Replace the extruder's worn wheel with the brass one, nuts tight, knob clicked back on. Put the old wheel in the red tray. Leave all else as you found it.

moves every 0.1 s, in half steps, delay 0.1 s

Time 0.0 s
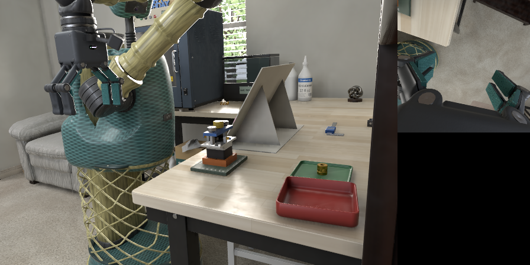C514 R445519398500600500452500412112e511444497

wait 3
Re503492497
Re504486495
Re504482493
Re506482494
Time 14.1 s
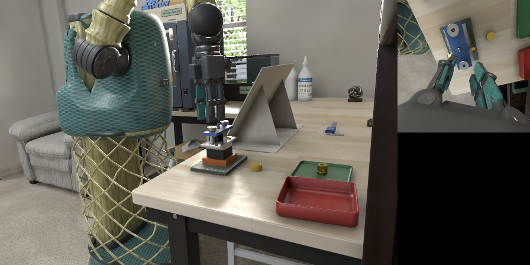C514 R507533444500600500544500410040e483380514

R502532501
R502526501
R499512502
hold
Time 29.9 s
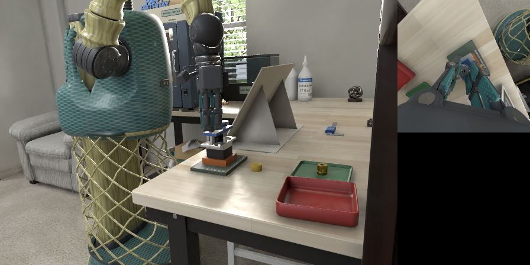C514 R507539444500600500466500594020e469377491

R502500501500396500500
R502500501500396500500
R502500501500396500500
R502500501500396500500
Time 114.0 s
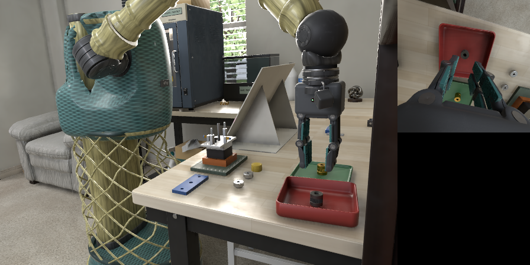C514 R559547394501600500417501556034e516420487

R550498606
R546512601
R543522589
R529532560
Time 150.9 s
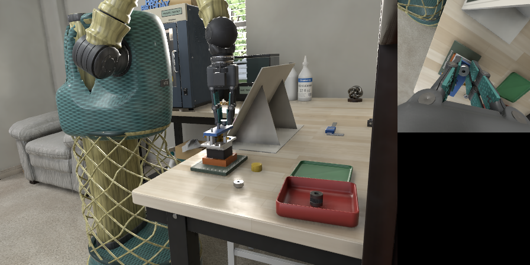C514 R517539461500600501588501453020e483380517

R501498498498596499500e499498502
R501498498500596500500e501500503
R500498500500594500500e499500502
R500498500498594499500e497498501
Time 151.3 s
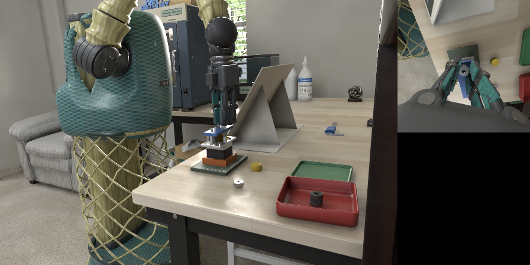C514 R517539461500600501535501406020e484381518

R500498500500594500500e499498502
R500498500500594500500e501500504
R500498500498590499500e499500504
R500498500500568500500e496498499
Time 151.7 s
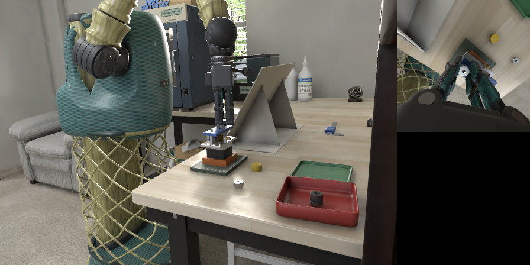C514 R517539461500600500466500406020e484380517

R500498500500532500500
hold
R500498500500502500500
hold
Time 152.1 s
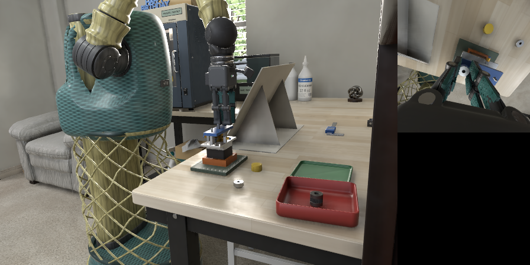C514 R517539461500600501453501412020e484381518

hold
R500498500498500499510
hold
hold
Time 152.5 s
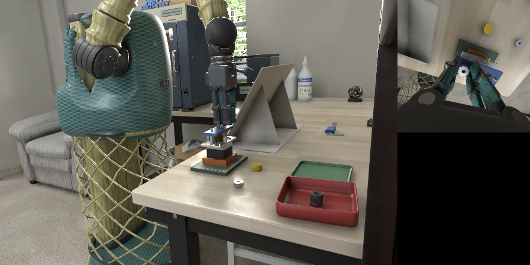C514 R517539461500600500453500412031e484381518

hold
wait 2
R499490502500460500500e475484473
R499480502500420500500e453472451
R498482499502400501500e446474439
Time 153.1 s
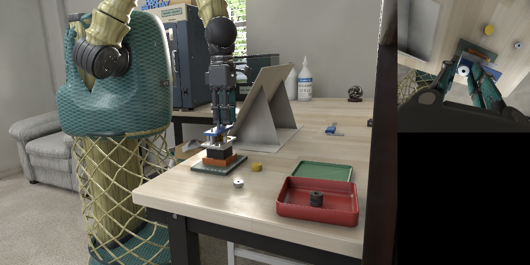C514 R517538461500600500472500404031e479377513

R498488499499390502500e450480434
R501496498500392500500e468488454
R502498501500398500500
R501500503500400500500
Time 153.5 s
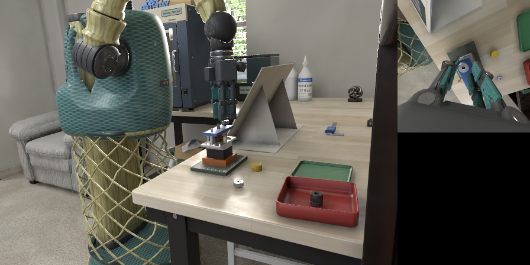C514 R517536461500600500549500413031e471375503

R499498502500400500500
R500500500500400500500
R500500500500400500500
R500500500499400502500
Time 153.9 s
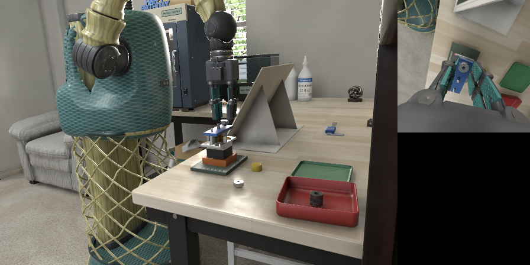C514 R517536461500600500596500471031e471375503

R500498500500400500500
R499498502500400500500
R500500500500400500500
R500500500500400500500
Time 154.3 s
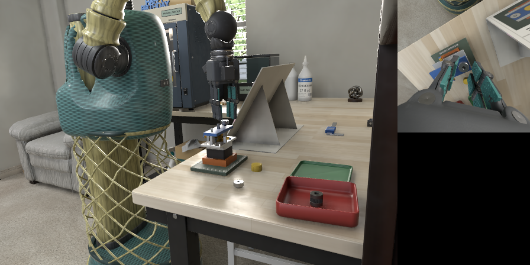C514 R517535461500600500589500545031e471375503

R502500501500400500500
R500500500500400500500
R499500502500400500500
R499500502500400500500
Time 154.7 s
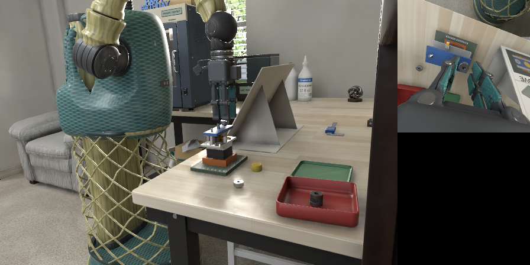C514 R517536461500600500534500594031e471375503

R500500500500400500500
R500498500500400500500
R500498500500400500500
R499502502500400500500
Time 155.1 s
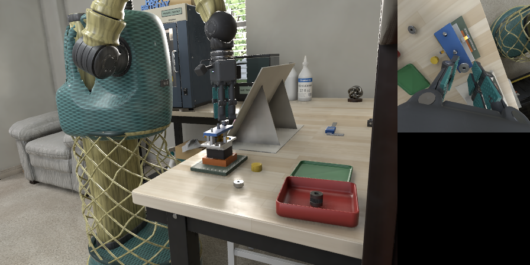C514 R517535461500600500460500591031e471375503

R500504500500398500500
R500508500500400500500
R500516500500404500500
R499520502500422500500
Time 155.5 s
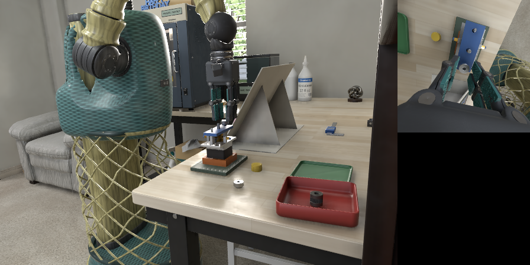C514 R517537461500600500408500539031e472376501

R500512500498458499500
hold
R499498502500498500500
hold
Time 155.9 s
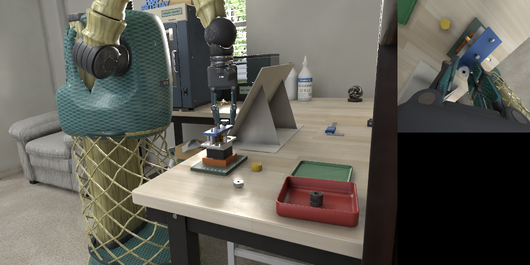C514 R517539461500600500401500512031e473376501

hold
hold
R499498502500502500481
hold
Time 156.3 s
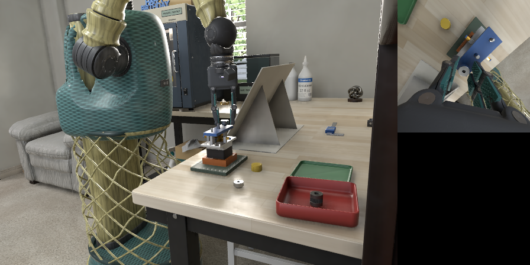C514 R517539461500600500401500512031e473376501

hold
hold
R500500500500502500500
R500500500500530500500
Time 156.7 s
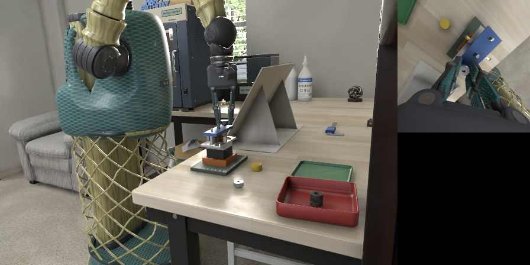C514 R517539461500600500401500513020e473376501

R500500500500568500500
R500500500500596500500
R500500500499610502500
R500500500499608502500e543520570
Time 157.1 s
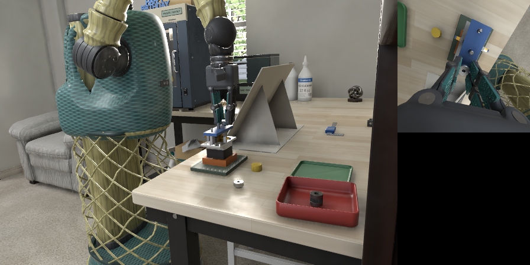C514 R517539461501600501422500563020e481379513

R502500501497598501500e522512536
R500500500498594499500e506504513
R500500500498590499500e501500503
R500500500500590500500e498500499
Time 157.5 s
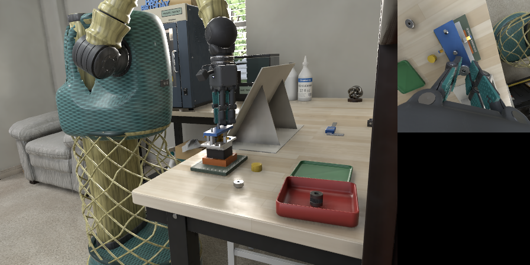C514 R517539461500600500486500599020e484380518

R500500500500592500500e499500497
R500500500500594500500e500500500
R500500500500594500500e502500501
R500500500498592499500e500500500
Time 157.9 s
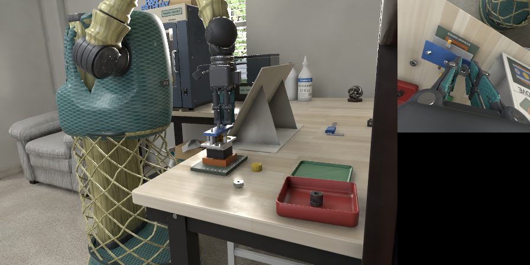C514 R517539461499600500553500585020e484381518

R500500500498592499500e499498497
R500500500501592498500e502500501
R500500500501594498500e501502503
R500500500500592500500e497500497
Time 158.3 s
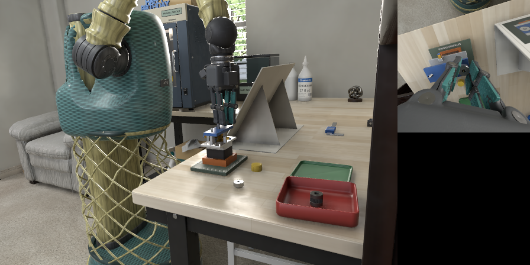C514 R517539461500600500595500531020e484381518

R500500500500592500500e499500497
R500500500500592500500e502500501
R500500500500592500500e499500497
R500500500500592500500e500500500
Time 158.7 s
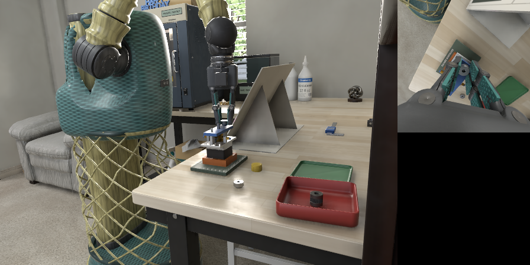C514 R517539461500600500593500463020e484380518

R500500500500592500500e501500503
R500500500500592500500e501500498
R500500500500594500500e499498497
R500500500500592500500e500500500
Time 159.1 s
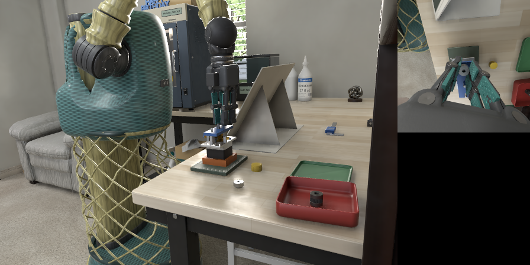C514 R517539461500600500547500412020e484380518

R500500500500592500500e500500500
R500500500500592500500e497498497
R500500500500590500500e499498497
R500500500500578500500e503502505
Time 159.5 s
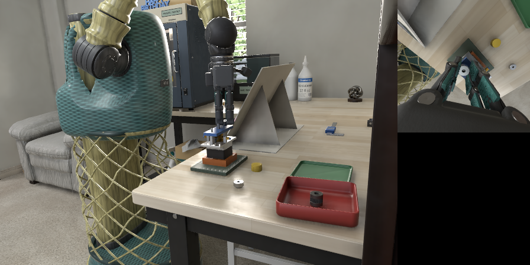C514 R517539461500600500479500402020e484380518

R500500500500544500500
hold
hold
hold
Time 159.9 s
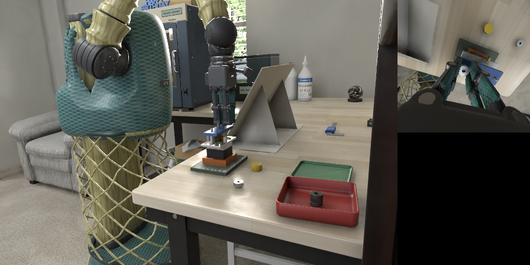C514 R517539461500600500453500412020e484381519

hold
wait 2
R500502500500500500510
hold
hold
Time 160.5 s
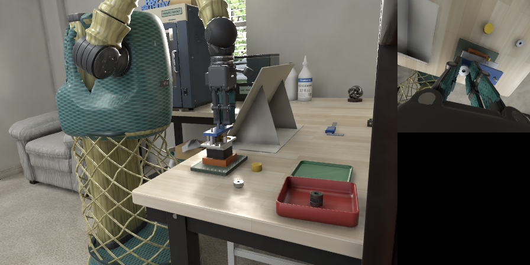C514 R517539461500600500453500412030e484381519

hold
R500498500
hold
hold
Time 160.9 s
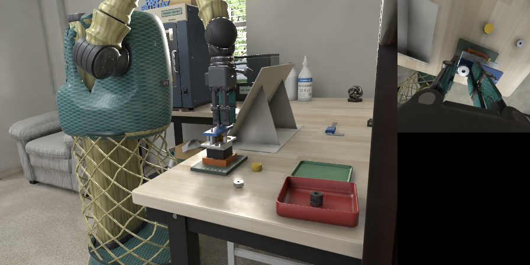C514 R517539461500600500453500412030e484381519

R500490500500462500500e476484476
R500480500500422500500e452470453
R498482499500398500500e444470440
R500490500500390500500e448478433
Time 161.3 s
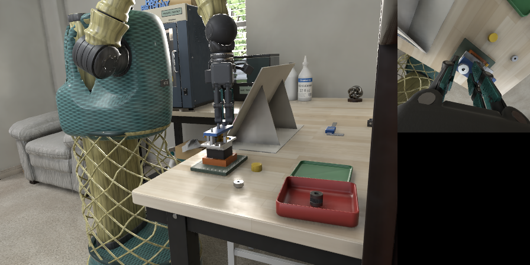C514 R517536461500600500501500400030e476377510

R502496501500392500500e464488449
R502498501500398500500
R499498502500400500500
R499498502500400500500
